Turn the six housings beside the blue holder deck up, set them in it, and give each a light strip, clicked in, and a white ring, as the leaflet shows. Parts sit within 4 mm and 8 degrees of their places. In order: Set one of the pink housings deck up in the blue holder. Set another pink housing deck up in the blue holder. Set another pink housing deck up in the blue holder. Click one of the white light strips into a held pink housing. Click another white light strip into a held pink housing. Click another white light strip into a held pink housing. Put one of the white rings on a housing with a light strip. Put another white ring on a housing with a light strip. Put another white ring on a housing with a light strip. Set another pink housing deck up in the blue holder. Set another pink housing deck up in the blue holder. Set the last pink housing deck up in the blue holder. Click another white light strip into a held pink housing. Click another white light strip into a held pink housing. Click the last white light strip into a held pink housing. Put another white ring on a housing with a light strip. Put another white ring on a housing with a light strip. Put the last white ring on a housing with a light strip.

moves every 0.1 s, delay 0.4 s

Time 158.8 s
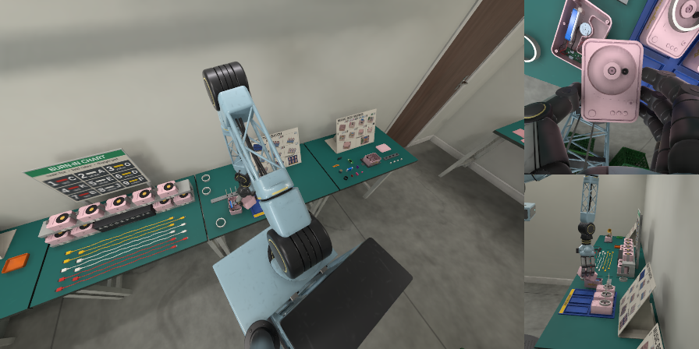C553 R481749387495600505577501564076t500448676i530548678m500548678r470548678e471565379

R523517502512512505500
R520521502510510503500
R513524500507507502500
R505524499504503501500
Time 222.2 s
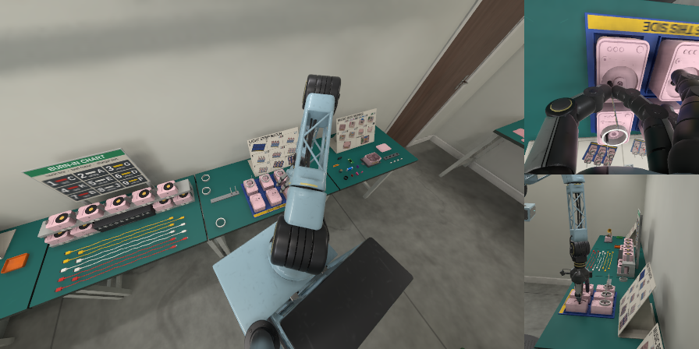C553 R554759421490599496408490462000t500489675i530594676m500508677r470594677e553578396

R499500499t500504498m500493497
Rt500499500m500499500
Rm500501500
R500500500
Rt500499500m500501500
R500498500i500502499m500502500r500502499
R500490500t500495500i500506498m500506500r500506497
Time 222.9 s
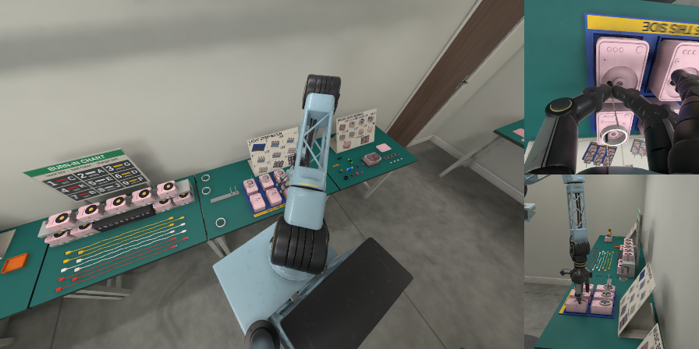C553 R554759421490599496408490462000t500487675i530594676m500508678r470594677e552578396

R500479500t500490500i500518491m500510500r500517491
R499463500t500490500i500518490m500510500r500517491
R498452499500501500500t500493500i500516490r500516490
R493451499500503500500i500514489r500514490
R487458498500506500500i500511491r500511491e478464483
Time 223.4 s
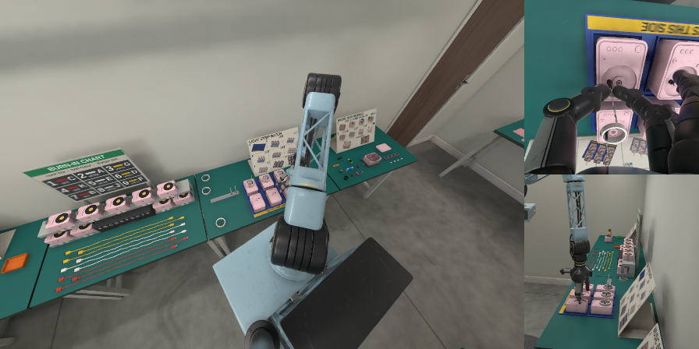C553 R554754421490599496408490462008t500483676i530601673m500514678r470601673e552574394

R478469499499510500500r500508493
R471479499499513500500i500504497
R463489498499516500500
R459496498500519500500r500503497
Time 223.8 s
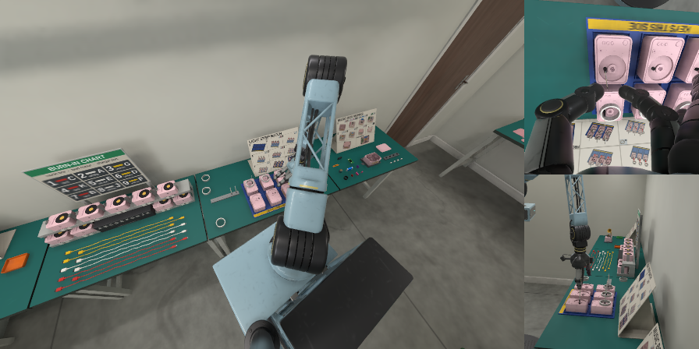C553 R551735421490599497406490466022t500476676i530620660m500521678r470621660e546557387

R455500498500520501500
R455502498500520501500r500503497
R455503497500520500500r500503497e465501501
R454504497500520500500r500503497e462502500
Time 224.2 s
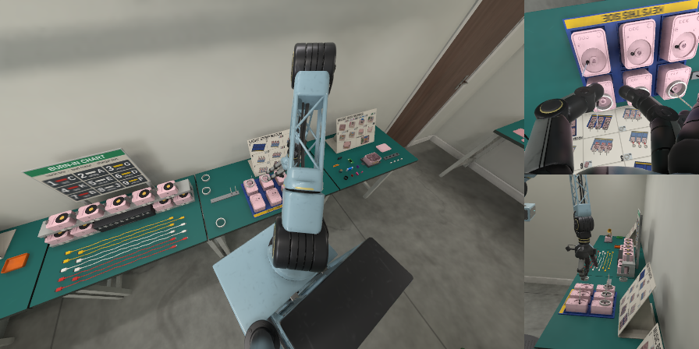C553 R537730420490599499401490489022t500476676i530625657m500521678r470620662e534551384

R454505497500520500500r500503497
R455506497500520501500
R455507497500519501500r500505496
R455508497500519500500
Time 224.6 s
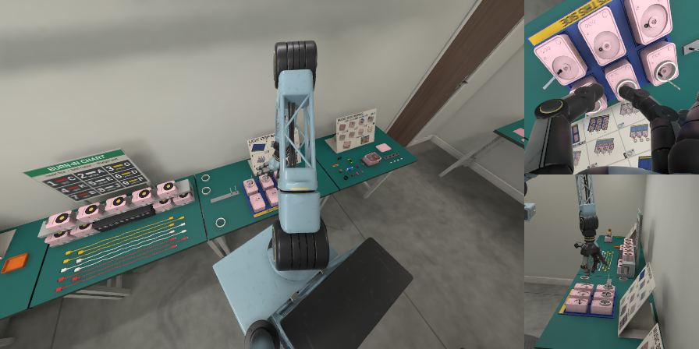C553 R518731419490599502402490518022t500476676i530624657m500521678r470617664e520551384

R454509497500520500500r500505496
R454510497500520501500r500505496
R456511497500520501500r500504496
R455511498500520500500e452512491
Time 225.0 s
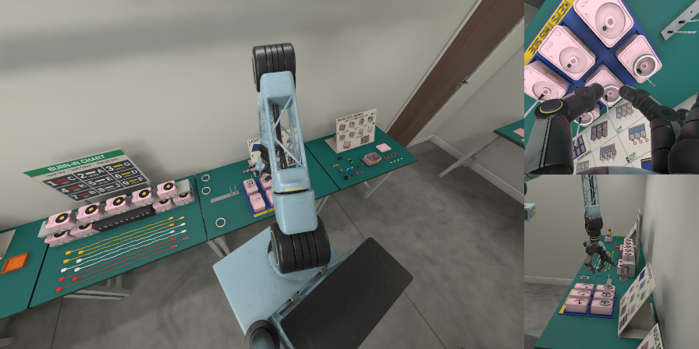C553 R502733418490599505410489543022t500476676i530624657m500521678r470617664e509553384

R454512498500520500500r500504496e446513487
R453514497500520500500e445517485
R455515498501519500500e447518483
R458515498501518500500e452519483
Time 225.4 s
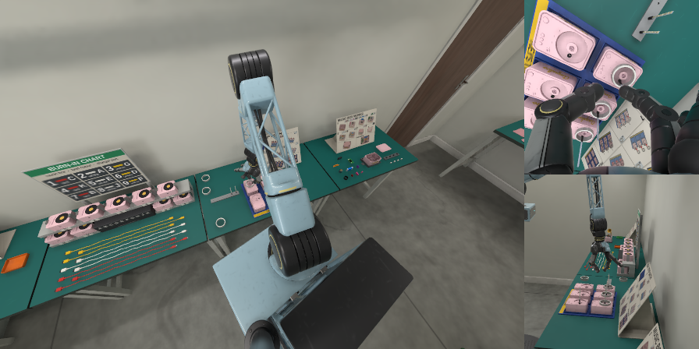C553 R481738418492599507430489570022t500476676i530624657m500521678r470621660e487558382

R463517498501516500500e462520487
R471519498500512500500e471521491
R484514499500507500500e484515496
Re497505500
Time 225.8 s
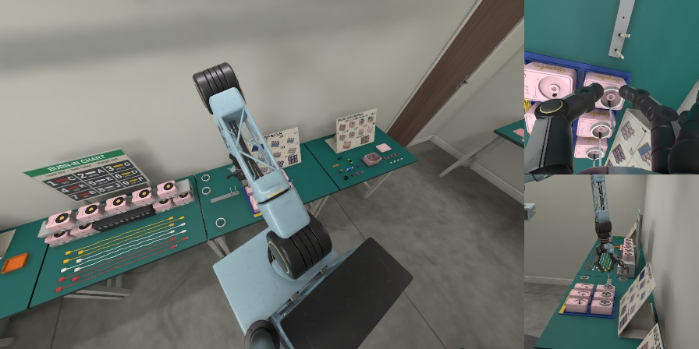C553 R462745417495599509452489587022t500476676i530624657m500521678r470621660e464566374

R500500500
hold
R500502500
R500511499
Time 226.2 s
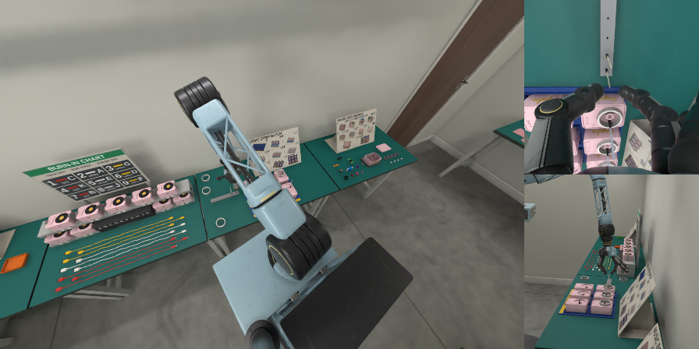C553 R455750416496599510463489592022t500476676i530624657m500521678r470621660e455572371

R501524499t500501500m500499500r500503497e512518519
R501536500t500504500m500496500e519527528
R500541501500500501500e524533532
R500534500t500504500m500496500r500504496e525528528
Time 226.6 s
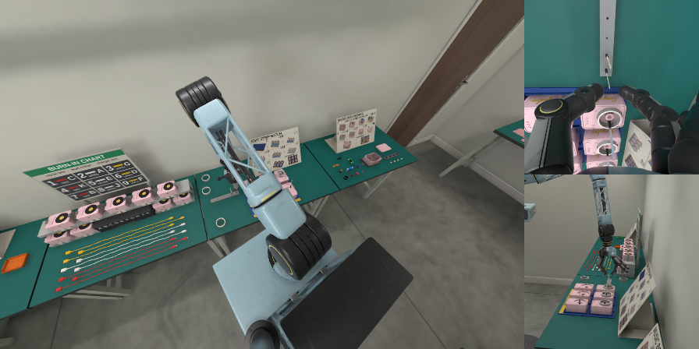C553 R455751417496599510463489592022t500476676i530624657m500521678r470621660e456573373

R500522500t500504500m500495500e522519521
R499510501t500504500e516509513
Rt500504500m500495500e510503507
Rt500504500m500495500
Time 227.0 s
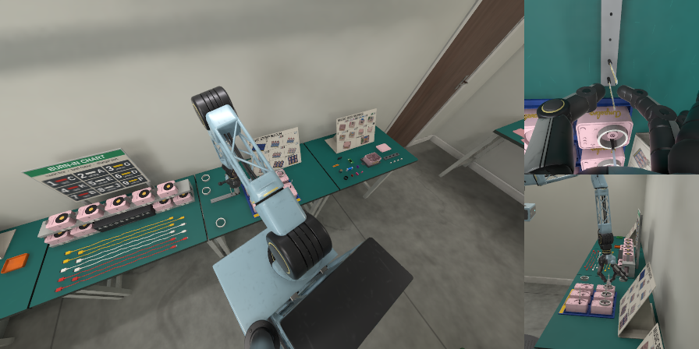C553 R455766416496599510463489592016t500479676i530624657m500518678r470620661e461582381

Rt500504500m500495500
Rt500504500m500495500
Rt500504500m500496500
Rt500504500
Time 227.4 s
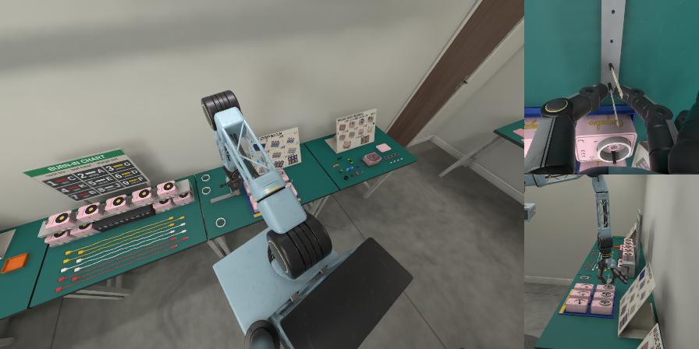C553 R454770416496599510463489592005t500484676i530624657m500512678r470620661e466588386

Rt500502499m500496498r500504496
R501498500t500505497i500495504m500490495r500501499
R503489500500498500500t500508496i500493506m500485492r500497502
R506478500500496500500i500493506m500486493r500494505e501479493
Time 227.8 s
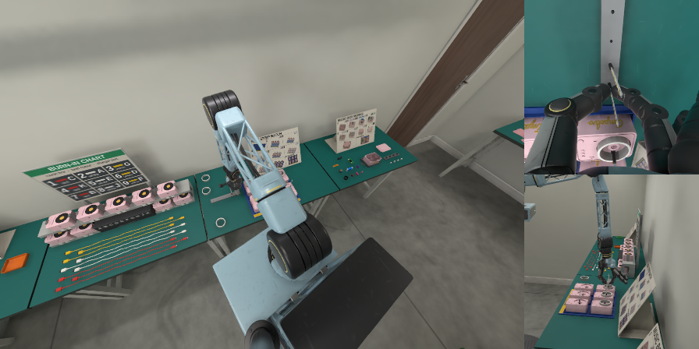C553 R454770416495599510463489592000t500487676i530624657m500509679r470620661e467588387

R515473499500490500500i500492506r500494504
R526475497500484500500i500492506m500487494r500496503
R533478497500481500500i500492506r500497502
R534480498500480500500i500492505r500495503
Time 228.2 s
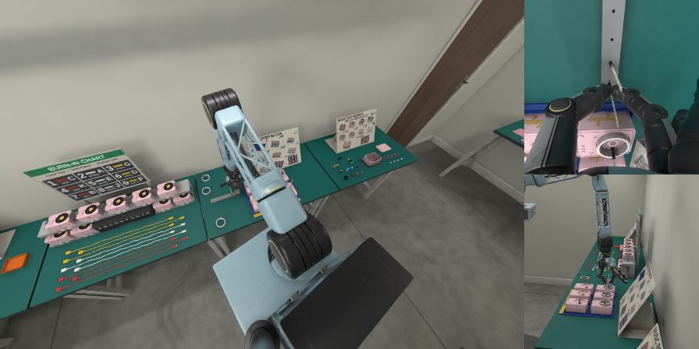C553 R456765416495599510460489591000t500488675i530619662m500507677r470614666e467583385

R532482497499480500500i500492505r500497502
R532484496499480499500i500493504r500497502
R533486497500480500500i500493504r500496502
R533488497500480500500i500494503r500498501
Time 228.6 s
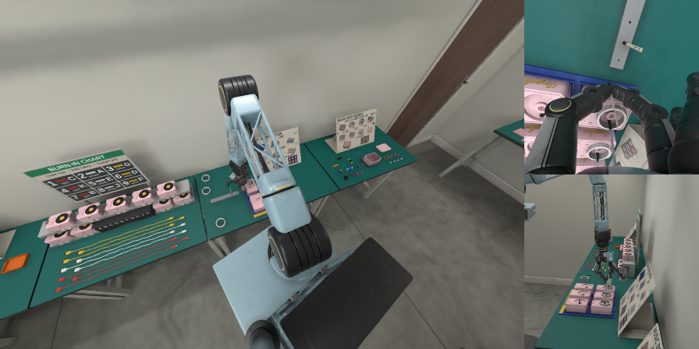C553 R467755415493599509438488578000t500488675i530609669m500507677r470609670e486573390

R534489498499480500500i500495502r500498501
R532490497499480499500i500496502r500497501
R532492497500480499500i500496502
R533494497500480500500
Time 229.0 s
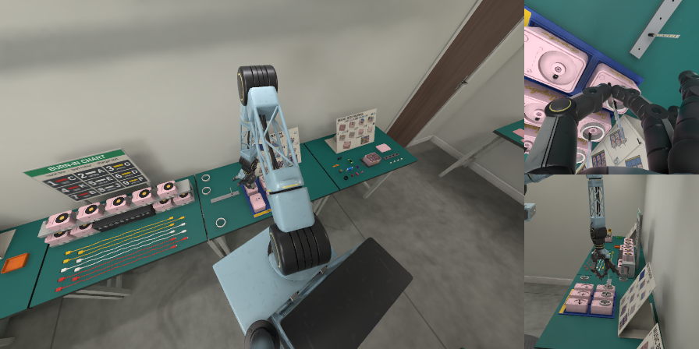C553 R481749414491599507418488556000t500488675i530601674m500507677r470604672e501567391

R534496498500480500500r500495502
R533497498500480500500
R531498497500480500500i500499500r500495502
R532500497500480500500
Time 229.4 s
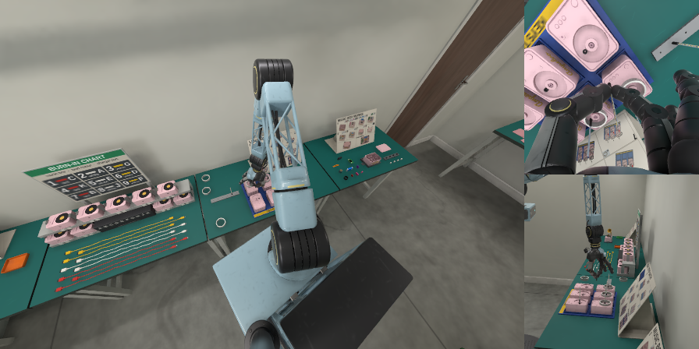C553 R493746413490599504406489533000t500488675i530597676m500507677r470601674e510564391

R532502497500480499500
R532503498500480499500
R532505498500480500500
R532507497500481500500
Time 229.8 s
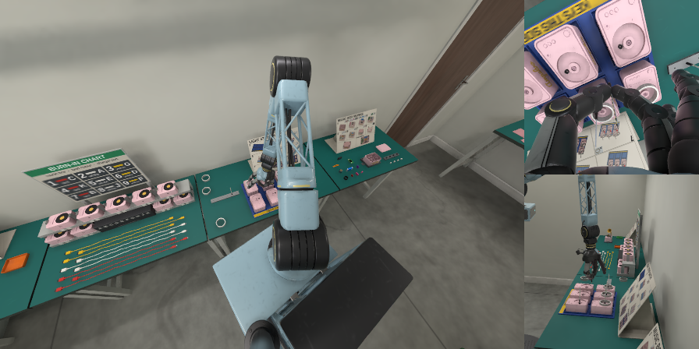C553 R508745411489599500401489500000t500488675i530594676m500507677r470596676e526562392

R525513497500485500500
R515519498500490499500
R507515499500495499500
hold
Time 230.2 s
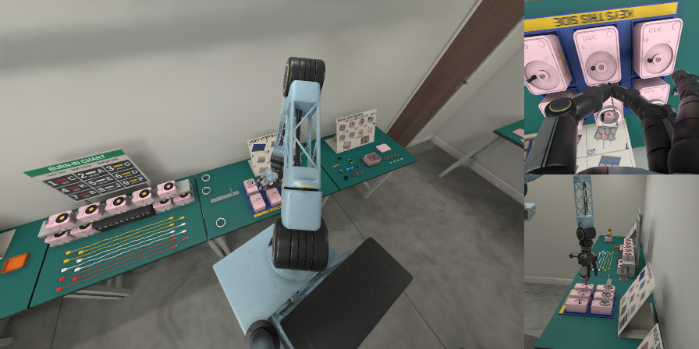C553 R520747410489599498404489475000t500488675i530595676m500507677r470595676e534564392

hold
R500499500
hold
R500502500
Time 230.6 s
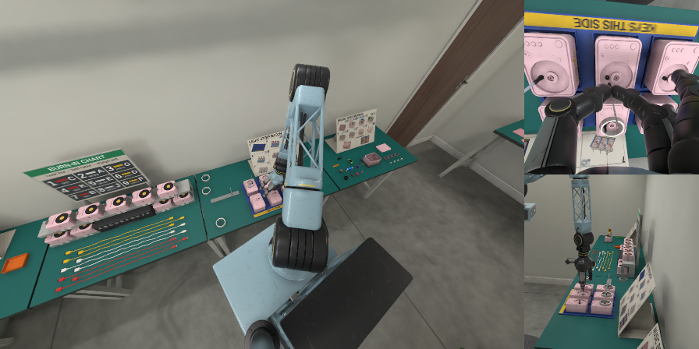C553 R526753409490599496408489462000t500488675i530595676m500507677r470595676e540569394

R500504499
R500505500
R500506500
R500506499
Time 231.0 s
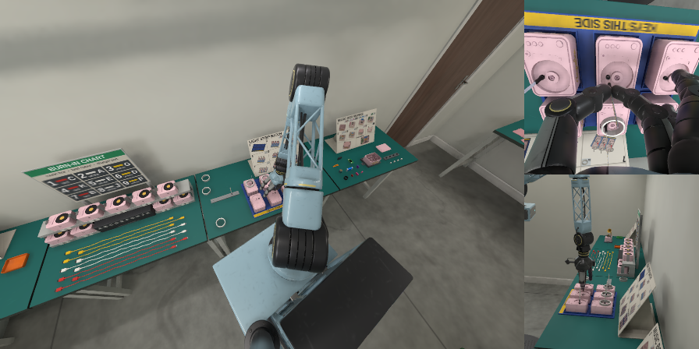C553 R526753409490599496408490463000t500488675i530595676m500507677r470595676e540570395

R500506499
R500505500
R500505500
R500505500
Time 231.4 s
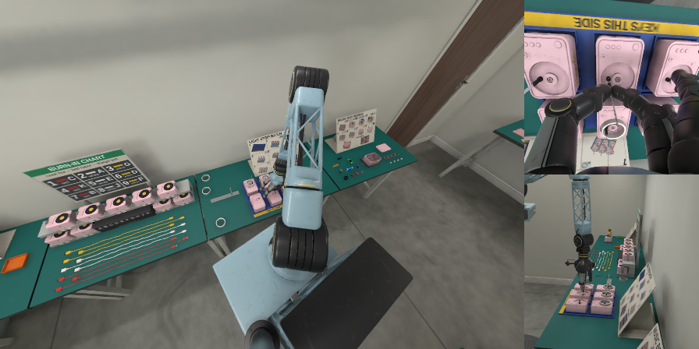C553 R526755409490599496408490463000t500488675i530595676m500507677r470595676e540571395

R500506500
R500506500
R500505500
R500503500
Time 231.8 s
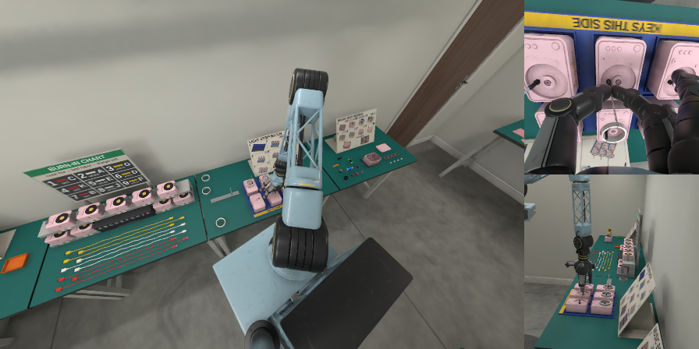C553 R526757409490599496408489463000t500488675i530595676m500507677r470595676e540573396

hold
hold
Rt500504498m500493497
R500501500t500501500m500499500
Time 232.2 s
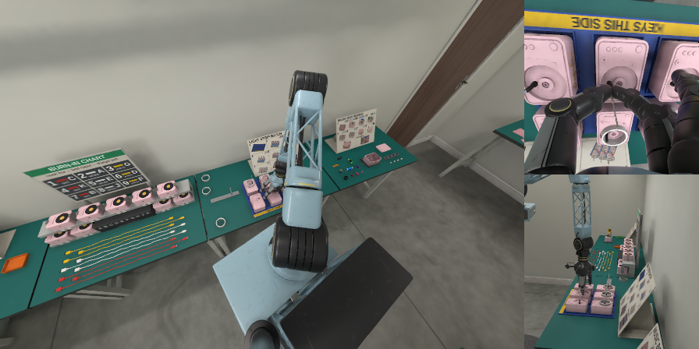C553 R526759409490599496408490463000t500488675i530595676m500507677r470595676e540575397

Rt500499500m500501500
Rt500499500
Rt500499500
R500499500t500498500m500501500
R500491500t500495500m500504500
R500480500t500489500i500515492m500511500r500514493
R499463500i500517491m500512500r500520489e493466484
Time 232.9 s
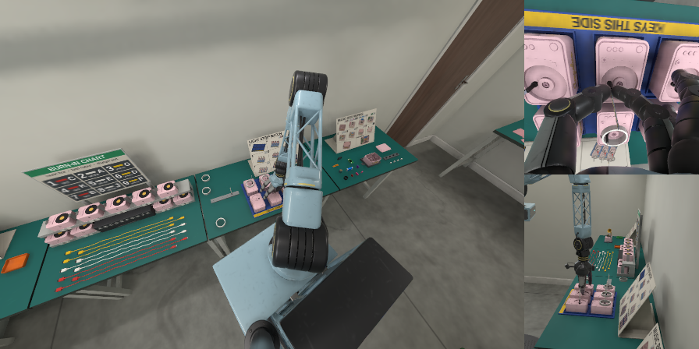C553 R526759409490599496408490463000t500487675i530595676m500509677r470595676e540576397

R498451500t500494501i500517490m500508501r500520488e489454477
R494451500500503500500i500516489r500515489e486456476
R490458500499506500500i500513490r500511491e484463479
R483469501499510500500i500510492e480473484
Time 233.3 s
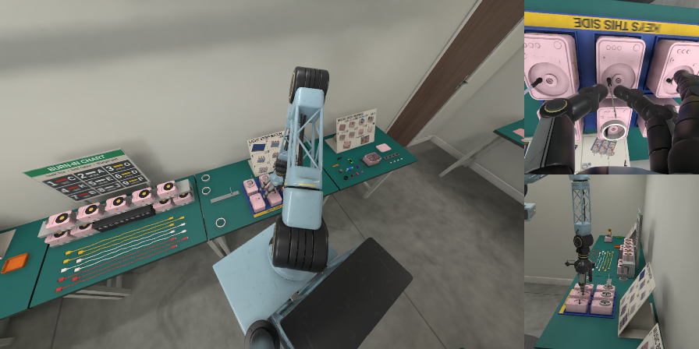C553 R526751409490599496408490463016t500479675i530605671m500518677r470607670e539568394

R477479501499513500500e477482488
R470489501499516500500r500502498e473491494
R466496501499518500500e471496498
R465500501500520500500i500501499e470500500
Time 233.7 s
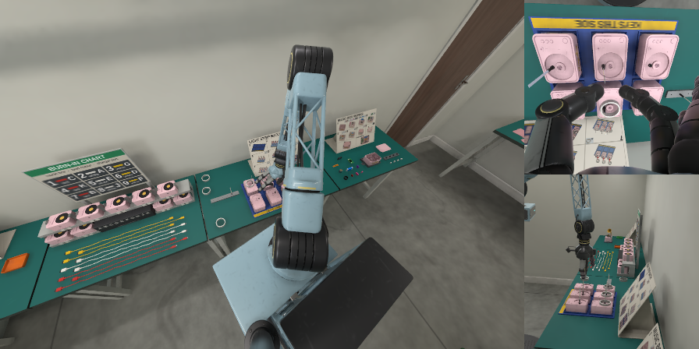C553 R523734410490599497406490468022t500476676i530621660m500521678r470621660e535554386

R465502501500520500500e470502499
R464503501500520500500e470503499
R463504501500520501500e469504499
R464505501500520501500e468505499
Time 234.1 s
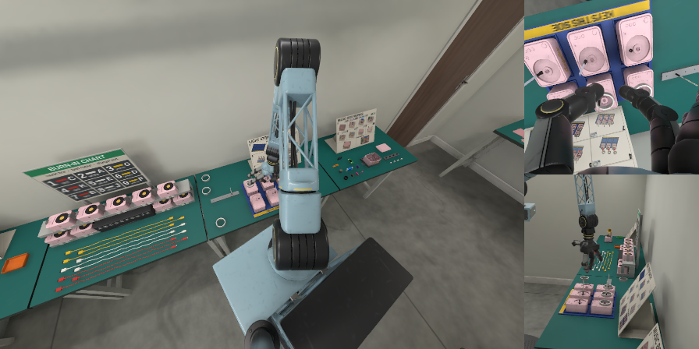C553 R508730410490599499401490496021t500476676i530624658m500521678r470624657e521549383

R465506501500520500500e468506498
R464507501500520500500e467507498
R463508501500519500500
R464509501500519500500
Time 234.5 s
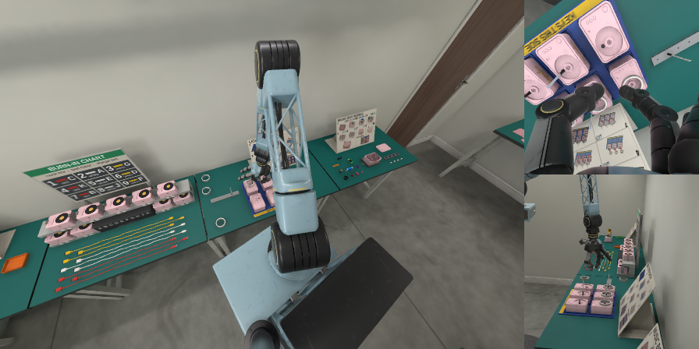C553 R493732411489599502404489526021t500476676i530625657m500521678r470624657e508550382

R464510501500520500500
R464511501501520500500
R464512501501520500500
R464512501500520500500
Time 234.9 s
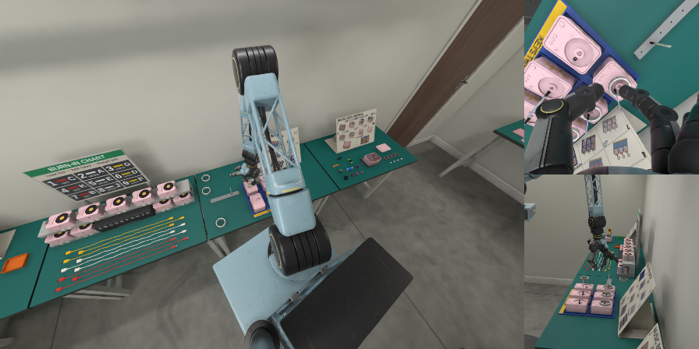C553 R479735412491599505415490552021t500476676i530625657m500521678r470624657e492554381

R464513500500520500500
R463514501501520500500
R465516501501519500500e450522479
R470519501500516500500
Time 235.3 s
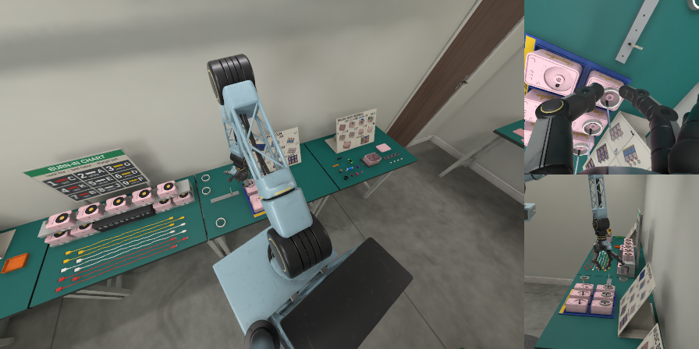C553 R464740412493599507435490575021t500476676i530625657m500521678r470624657e474560377

R477520501500512500500
R488513501
R497504500
hold
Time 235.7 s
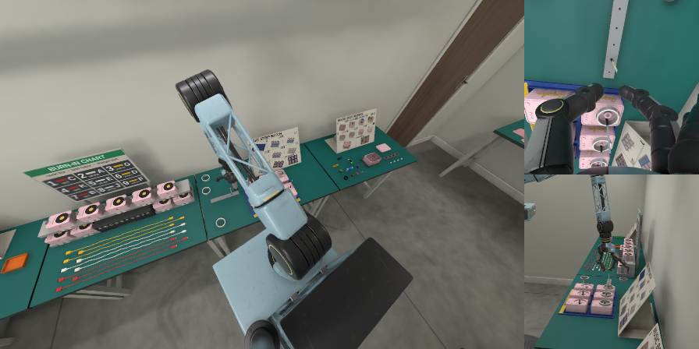C553 R450747413495600509458490590021t500476676i530625657m500521678r470624657e453569368

hold
hold
hold
R500512501501501500500
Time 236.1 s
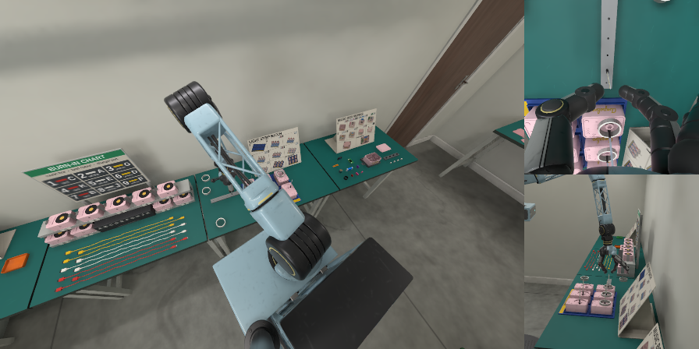C553 R446751413496599509463490592021t500476676i530625657m500521678r470624657e449573367

R500526501t500502500m500497500
R501538502t500505500m500494500
R500540501t500505500
R500533500t500505500m500494500
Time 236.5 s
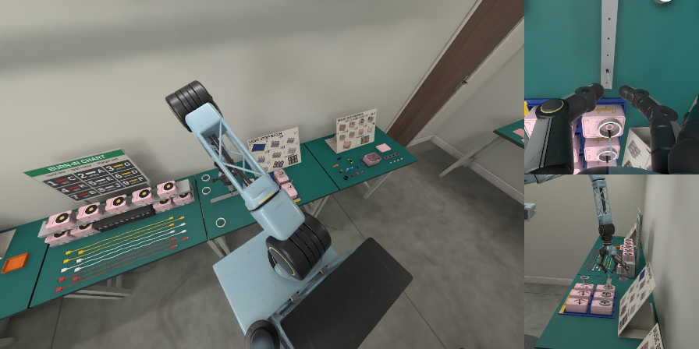C553 R446752413496599510463489592021t500476676i530625657m500521678r470624657e450574369

R499521500t500505500m500494500
R500509500t500505500m500494500
Rt500505500m500494500
Rt500505500m500495500
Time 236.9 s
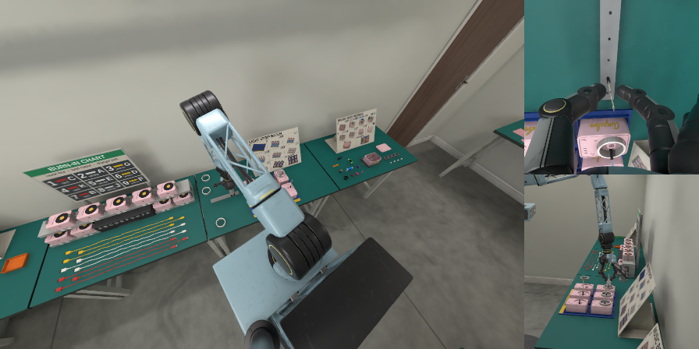C553 R446766413496599510463490592012t500480676i530625657m500516678r470624657e453584376

R500500500t500505500
Rt500501500m500497499
Rt500504498i500498502m500492496r500498502
Rt500507496i500493506m500486493r500494505
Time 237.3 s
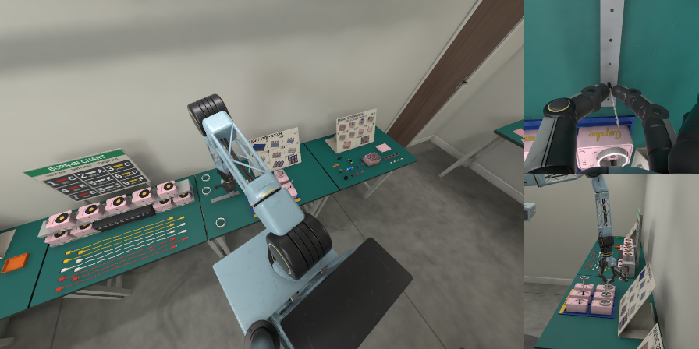C553 R446770413496599510463489592000t500486676i530625657m500509679r470624657e456588380

Rt500509495m500484492r500493506
R501499500500499500500i500492506m500485493r500492506
R505491499500496500500i500492506r500492506
R510484497500491500500i500492506r500492506
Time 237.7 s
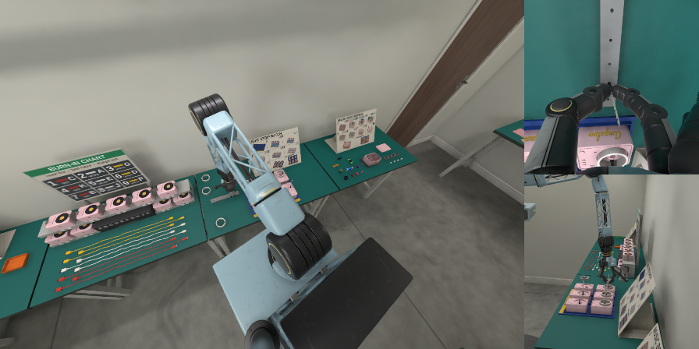C553 R446770413496599510463489592000t500488676i530623659m500508678r470623659e457588381

R517482496500486500500i500492505r500492505
R521485494500483500500i500492505r500492505
R522487494500482500500i500492505r500492505
R521488493500481500500i500492505r500492505
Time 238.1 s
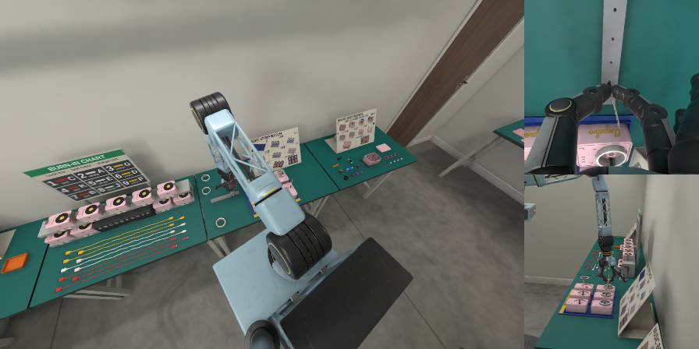C553 R448768413496599510459489591000t500488675i530614665m500507678r470614665e458587381

R521489493500481500500i500492504r500492504
R521490493499481500500r500492504
R522491494499481500500
R521491494500482500500i500496502r500496502
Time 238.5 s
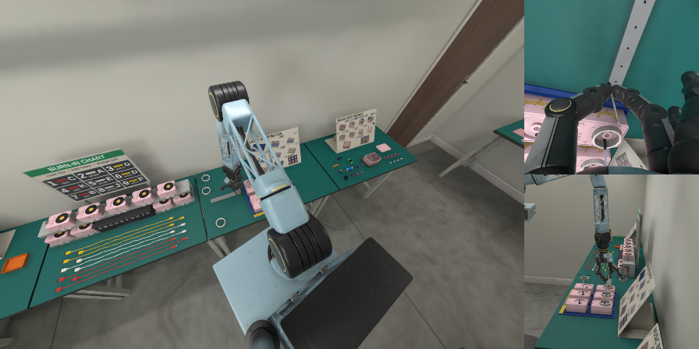C553 R457761410493599509435488575000t500488675i530603672m500507678r470603672e477578388

R522492493500482500500
R522492494500481500500
R522493494499481500500
R521494494499482500500
